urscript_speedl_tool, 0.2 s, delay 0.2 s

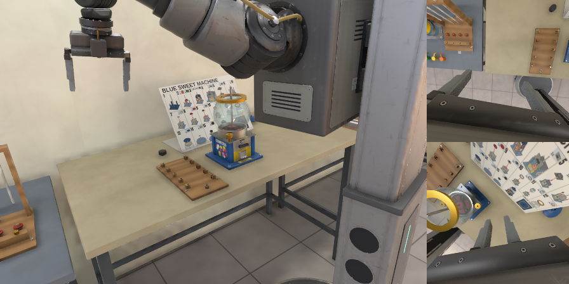R 87 197 1218, -12 99 -1, -6 0 100, 27. L -284 115 695, -19 98 8, 91 14 39, 110. Base. Camera 497, -2 37 93, 100 7 0

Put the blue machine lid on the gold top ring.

speedl(in_tool([-0.101, 0.196, 0.088, -0.07, 0.10, 0.46]), a=5) # right
rq_move(193) # right
speedl(in_tool([0.000, 0.000, 0.000, 0.00, 0.00, 0.00]), a=5) # left
rq_move(0) # left
set_base([0.000, 0.000, 0.00])
